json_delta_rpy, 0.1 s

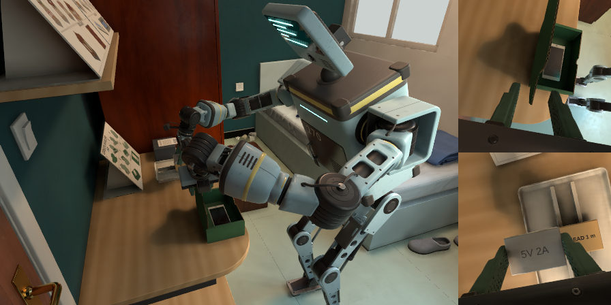R 602 -352 868, 34 -1 -94, -2 -100 1, 69. L 595 118 1016, -4 -49 -87, -100 3 3, 40. Base. Camera 709 795 1517, -25 -84 -49, -95 31 -3

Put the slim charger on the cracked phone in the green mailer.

{"right": {"position": {"x": -14.9, "y": 16.1, "z": 0.2}, "rotation": {"roll": 0.1, "pitch": -0.2, "yaw": -0.2}, "grip": 0.54}}
